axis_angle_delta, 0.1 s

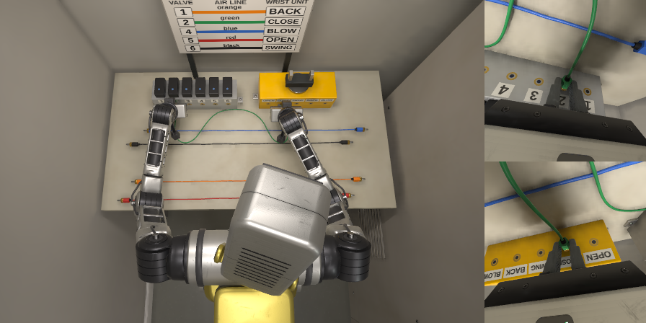R 578 -133 879, 61 0 -79, 0 100 0, 17. L 579 277 879, 51 0 -86, -1 100 0, 17. Base. Camera 77 23 2001, 25 0 -97, -1 -100 0

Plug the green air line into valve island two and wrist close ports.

right position: 0.5 0.0 -0.1; rotation: 0.13 -0.99 0.04 1.1; gripper: 0.0
left position: 0.3 0.0 -0.1; rotation: -0.10 -0.99 0.03 1.0; gripper: 0.0
base: 0.1 0.0 0.0
